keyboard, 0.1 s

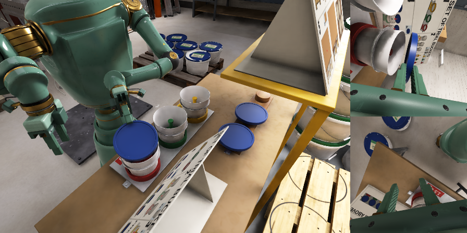R -349 415 342, 2 99 -13, -15 13 98, 46. L -171 435 446, 38 21 -90, 8 -98 -20, 12. Base. Camera 1432, -3 68 73, 100 4 0

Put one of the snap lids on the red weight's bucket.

L> d1 f2 s1 k1 x12
